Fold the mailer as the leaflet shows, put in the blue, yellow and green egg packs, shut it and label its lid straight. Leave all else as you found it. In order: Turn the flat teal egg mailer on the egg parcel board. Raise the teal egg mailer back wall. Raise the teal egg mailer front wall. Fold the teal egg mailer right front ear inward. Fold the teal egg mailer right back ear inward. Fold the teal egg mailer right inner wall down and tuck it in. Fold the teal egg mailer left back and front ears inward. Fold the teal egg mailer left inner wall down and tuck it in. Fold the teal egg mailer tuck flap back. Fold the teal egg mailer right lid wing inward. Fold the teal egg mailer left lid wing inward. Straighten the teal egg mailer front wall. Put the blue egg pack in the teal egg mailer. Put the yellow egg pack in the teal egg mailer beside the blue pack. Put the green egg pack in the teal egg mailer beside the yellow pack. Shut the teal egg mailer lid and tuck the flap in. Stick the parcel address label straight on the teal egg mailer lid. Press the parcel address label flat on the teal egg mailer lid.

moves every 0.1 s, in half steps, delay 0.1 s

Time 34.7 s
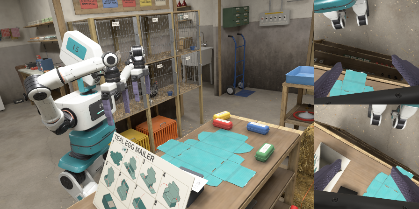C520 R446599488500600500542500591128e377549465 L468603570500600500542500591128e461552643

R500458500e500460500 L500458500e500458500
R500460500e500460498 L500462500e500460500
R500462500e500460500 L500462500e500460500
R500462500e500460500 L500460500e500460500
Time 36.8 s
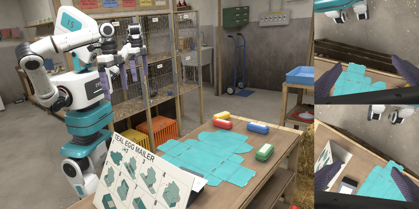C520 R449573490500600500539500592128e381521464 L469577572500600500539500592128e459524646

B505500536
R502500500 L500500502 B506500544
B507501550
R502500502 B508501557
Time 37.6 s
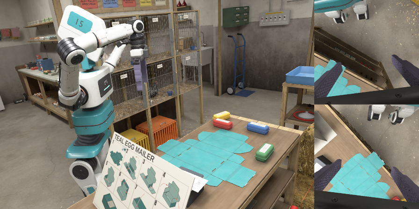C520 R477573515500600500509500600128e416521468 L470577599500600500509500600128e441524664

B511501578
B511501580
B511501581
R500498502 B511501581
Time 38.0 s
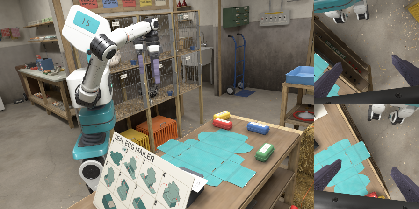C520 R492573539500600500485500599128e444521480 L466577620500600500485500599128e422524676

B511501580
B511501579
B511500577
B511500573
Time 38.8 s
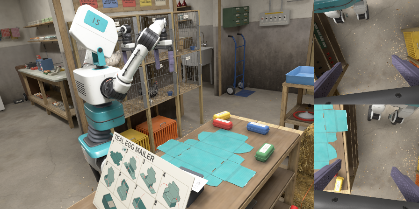C520 R504573596500600500441500581128e491521523 L443577655500600500441500581128e375524684

B506500546
R502500498 B506500539
B505500532
L502500498 B504501524
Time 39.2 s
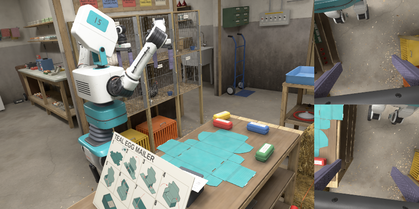C520 R503573609500600500432500574128e497521534 L435577661500600500432500574128e366524682

R500500498 B502500516
B501500507
B504500501
R500500498 L502498500 B512500499
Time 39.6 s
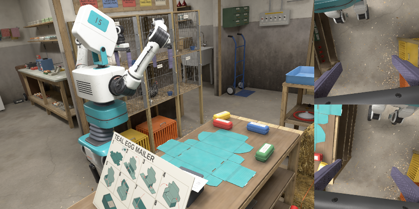C520 R502572614500600500429500571128e500521540 L433576663500600500429500571128e362524682

B524500500
L504502504 B535500500
B545500500
B552500500
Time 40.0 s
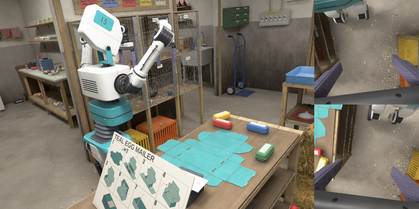C520 R510573621500600500429500571128e506521546 L441576671500600500430500571128e368524688

B558500500
B563500500
B565500500
B565500500
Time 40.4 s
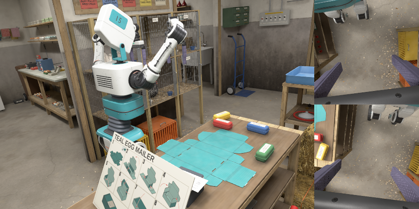C520 R529573640500600500429500571128e524521564 L460576690500600500430500571128e386524706

B563500499
B560500499
B554500500
B546500500
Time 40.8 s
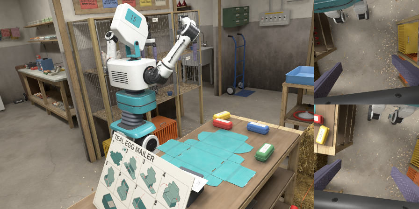C520 R549573659500600500430500571128e544521584 L480577709500600500430500571128e406524726

R498498498 B537500500
B528500500
B517500500
hold
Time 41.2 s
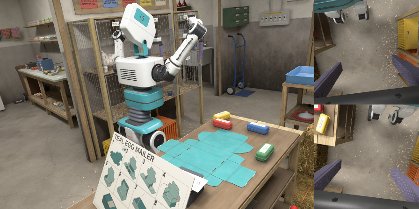C520 R560573671500600500430500571128e558521597 L491577721500600500430500571128e420524739

B500500497
B500500492
B501500486
B502500481
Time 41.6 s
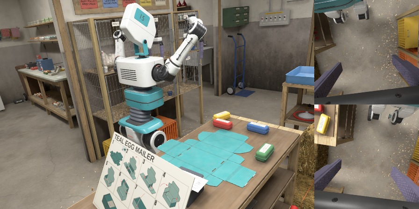C520 R560572668500600500431500573128e557521595 L493576719500600500431500573128e422524740

B503500476
L500500498 B503500471
R500500498 B503500465
B504500460
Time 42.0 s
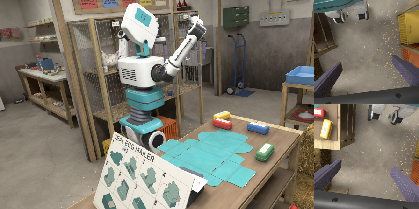C520 R564573660500600500438500578128e554521587 L501577717500600500438500578128e433524743

B504500456
B504500452
B505500448
B505499443
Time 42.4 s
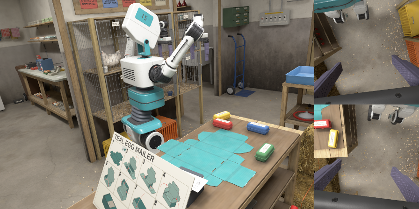C520 R568573647500600500448500586128e549521577 L513577711500600500448500586128e445524746

B505499439
L502500498 B505500436
R500500498 B506500432
B506500429
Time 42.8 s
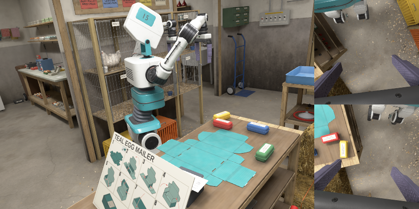C520 R570573624500600500468500595128e536521559 L530577699500600500468500595128e475524747

B506499426
B507499424
B507500422
B507500420
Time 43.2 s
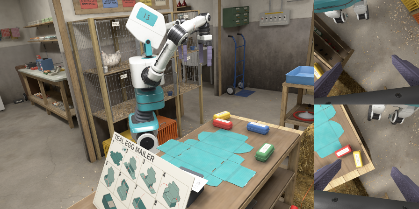C520 R568573602500600500488500599128e523521547 L544577684500600500488500599128e496524743

B507499418
B507499416
B507500415
B507500415
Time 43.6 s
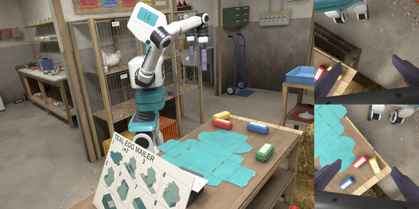C520 R559573577500600500513500599128e502521535 L556577662500600500513500599128e524524732

B507499416
B507499416
R498500498 B508500415
B508500416
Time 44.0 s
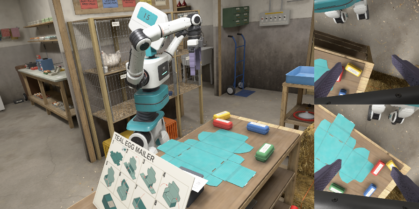C520 R543573554500600500538500592128e477521528 L563577637500600500539500592128e550524713

B507499418
B507499419
B507499420
B506500423
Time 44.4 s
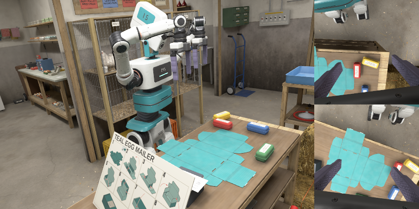C520 R522573537500600500560500580128e452521528 L563577612500600500561500580128e569524688

B506500426
B506500428
B506499431
B506499434
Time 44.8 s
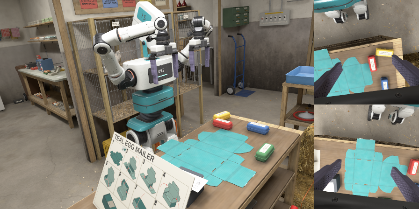C520 R499573525500600500579500562128e426521536 L556577588500600500579500562128e583524656

R500500500 B505500438
B505500442
B505500446
R502500500 B504500450
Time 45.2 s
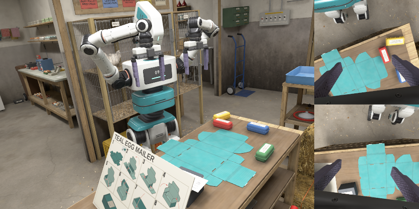C520 R480573521500600500588500547128e410521544 L548577572500600500588500547128e587524634

L500500500 B504500454
B504500459
B503500464
B502500469
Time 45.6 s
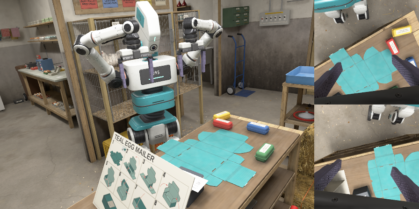C520 R467573520500600500594500535128e401521552 L540577562500600500594500535128e587524619

B502500474
B502500480
L502500500 B502500485
R502500500 B501500490
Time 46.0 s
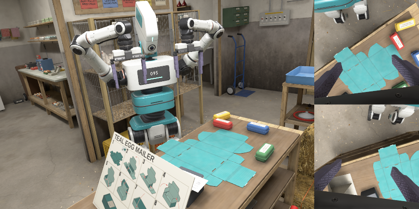C520 R460573520500600500596500529128e397521556 L536577557500600500596500529128e586524612

B500500495
L500500502
hold
hold
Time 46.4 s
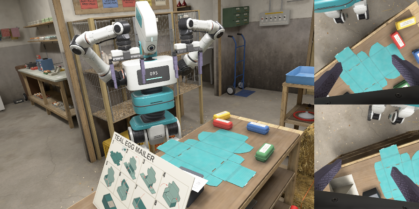C520 R459573520500600500596500528128e395521557 L536577556500600500596500528128e586524610

hold
hold
R498510500500510496460 L499514488500490502482
R498520500503522494460e479516492 L499532472500476502500
R494532497505534490460e467526487 L499550454500464504500
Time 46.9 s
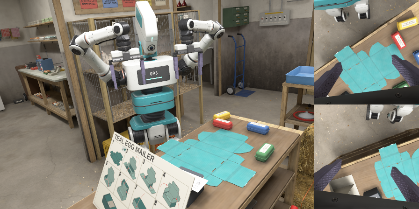C520 R459574520502600500597498523128e395521557 L535579555499600500594501533128e586524609

R494542497505546486500e455536485 L498564439497454506500
R492552499508558483460e445546490 L497578429497442506500
R490560499510568479460e437556492 L496586423497436506500
R490564497514574479500e436558495 L496588419497434508500
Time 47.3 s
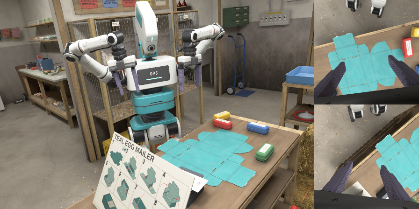C520 R457584520513599502598487484061e385529554 L535594541496600499575504566110e584526602

R490564497518574480500e438564498 L496588417497434510500
R490564497522574478500 L498590417499434510500
R490562497524574478500e441568510 L496590417499434510500e488544438
R488562499528572481500e447570511 L496588417501434510500e488552436
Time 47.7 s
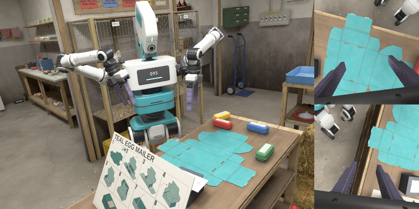C520 R455598519531595504570479432050e372542554 L534614523491599496533507594110e580531590

R488562497530570481500 L498588417501434510500e490562439
R488562497534568479500e454572519 L498590417501434510500e486566442
R488560499538568480500 L496588419503434512500e482570444
R488560497540566482500e463568526 L496580425503440512500e481572450
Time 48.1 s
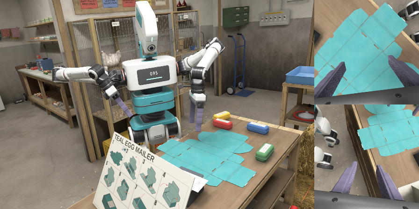C520 R452614518550586505516496401050e358562559 L533636503486599492477504597110e575548573

R488558497542564482500 L497570435503448510500
R488558499546562483500 L499552450501460508500
R486558499548560481500 L498536464499472506500
R484556496550558481500 L500518482500484502500
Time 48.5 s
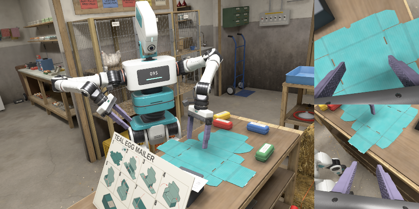C520 R450627518565576506472531409050e352574566 L532648492482598489448500585110e571559566

R486556497554556481500
R486556499556550484500
R484552496554546485500
R486544497548540487500
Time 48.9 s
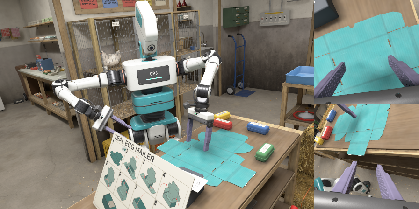C520 R446639517577564508449568447050e350579571 L532649492483598489446500584110e570559566

R488538497541532488500
R492528499531524491500 L500500500
R496520500521518494500
R498510500510510497500
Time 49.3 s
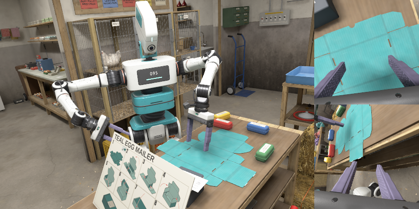C520 R445645517583556507447581475050e350580571 L532649492483598489446500584110e570559566

hold
hold
L504520498
L506542497
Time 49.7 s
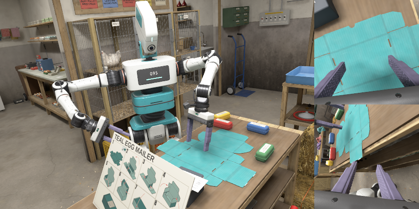C520 R444646517583555506447582478050e350581571 L533650491483598489446500584110e570560565

L509556495500498500500
L510556497e509544495
L508548499500498500500
L506536499
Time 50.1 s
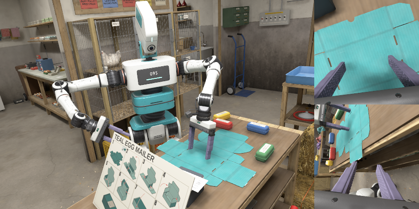C520 R444646517583555506447582478050e350581571 L535661491483598489445500584110e571567564

L500528500
L500526504
L501520506
L499516508500498500500
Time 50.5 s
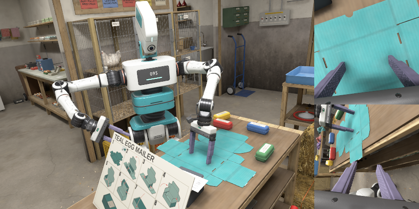C520 R444646517583555506447582478050e350581571 L535666491483598488445500583110e571571564

L487518511500494500500
L472518515500490500500
L458518518500488500500
R498500498 L450518517500484498500
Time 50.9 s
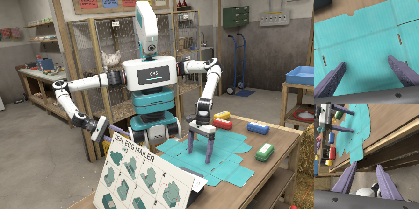C520 R445646517583555506447582478050e350581571 L533666492483598487441500580109e571570564

L446518519500482498500e485498492
L446518517500480500500
L450518519500478502500
L450516521498476502500
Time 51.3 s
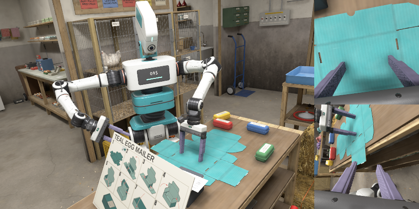C520 R445645517583555506447582478050e350581571 L523666496486598486429500571109e568567563

L453516523500472500500e482488496
L457516526500470500500e483492494
L463516524500468500500e482488496
L467516527500468500500e484492496
